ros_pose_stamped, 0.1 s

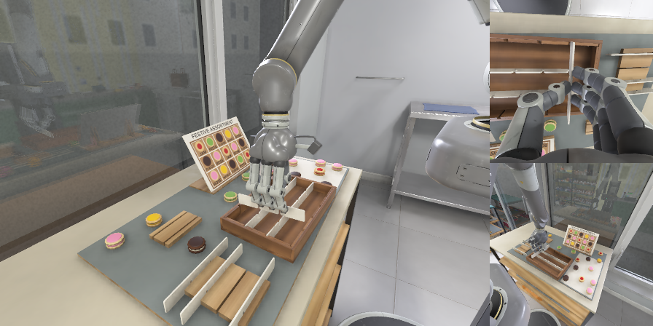R 413 281 100, -11 12 -99, -15 98 13, 0, tips 0 -12 175, 30 9 178, 0 9 177, -30 9 178. Base. Camera 123 677 414, 64 -65 -41, -72 -69 -1
pose: {position: {x: 0.4132, y: 0.2810, z: 0.0997}, orientation: {x: 0.079, y: -0.994, z: -0.063, w: 0.053}}
gripper: {position: 0.0000}
thumb: {thumb_x: 0.0000, thumb_y: -0.0116, thumb_z: 0.1750}
index: {index_x: 0.0303, index_y: 0.0090, index_z: 0.1779}
middle: {middle_x: 0.0000, middle_y: 0.0090, middle_z: 0.1775}
ring: {ring_x: -0.0303, ring_y: 0.0087, ring_z: 0.1777}
base: {forward: 0.0000, left: 0.0000, turn_left: 0.000}

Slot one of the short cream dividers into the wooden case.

pose: {position: {x: 0.4132, y: 0.2814, z: 0.0946}, orientation: {x: 0.083, y: -0.993, z: -0.071, w: 0.052}}
thumb: {thumb_x: 0.0000, thumb_y: 0.0085, thumb_z: 0.1649}
index: {index_x: 0.0303, index_y: -0.0014, index_z: 0.1736}
middle: {middle_x: 0.0000, middle_y: -0.0001, middle_z: 0.1740}
ring: {ring_x: -0.0303, ring_y: -0.0024, ring_z: 0.1731}
base: {forward: 0.0001, left: 0.0000, turn_left: 0.000}
